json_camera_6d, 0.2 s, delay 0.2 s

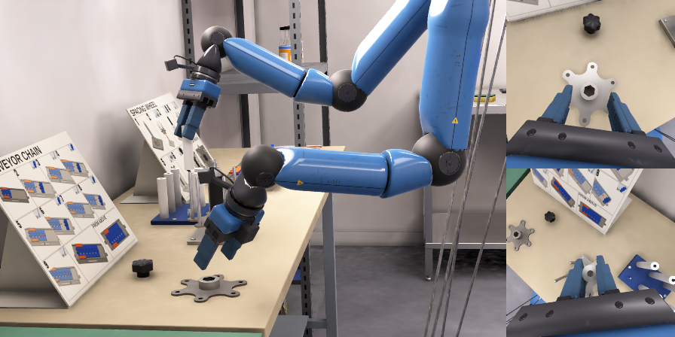R -155 -82 1856, -32 94 -11, -62 -12 77, 22. L -70 162 1515, -39 74 55, 67 -18 72, 61. Base. Camera 517, -5 -98 -19
{"right": {"position": [-0.155, -0.082, 1.856], "rotation": [-0.712, -0.319, -0.625, -0.624, -0.122, 0.772], "gripper": 0.022}, "left": {"position": [-0.070, 0.162, 1.515], "rotation": [-0.632, -0.647, 0.427, 0.671, -0.181, 0.719], "gripper": 0.061}, "base": [0.000, 0.000, 0.000]}

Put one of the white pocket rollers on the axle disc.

{"right": {"position": [-0.154, -0.062, 1.860], "rotation": [-0.713, -0.319, -0.625, -0.623, -0.123, 0.773], "gripper": 0.010}, "left": {"position": [-0.070, 0.162, 1.515], "rotation": [-0.632, -0.647, 0.427, 0.671, -0.181, 0.719], "gripper": 0.061}, "base": [0.000, 0.000, 0.000]}
